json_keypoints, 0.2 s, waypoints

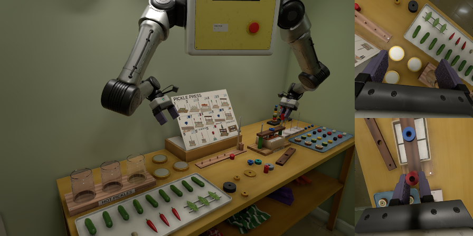R 406 -502 186, -26 43 -87, 86 51 0, 20. L 93 214 279, -35 -51 -79, -83 55 2, 94. Base. Camera -874 232 594, 95 -5 -31, -5 -100 0
{"right": {"points": [437.0, -553.7, 290.4, 388.9, -512.6, 186.5, 423.3, -492.1, 186.4]}, "left": {"points": [134.8, 274.6, 374.0, 45.0, 245.3, 280.6, 140.2, 182.6, 278.3]}, "base": [0.0, 0.0, 0.000]}

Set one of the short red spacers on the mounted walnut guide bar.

{"right": {"points": [437.0, -553.6, 286.4, 397.5, -507.5, 182.5, 414.7, -497.2, 182.4]}, "left": {"points": [134.9, 274.5, 374.0, 45.0, 245.2, 280.6, 140.2, 182.5, 278.3]}, "base": [-0.1, 0.1, 0.000]}
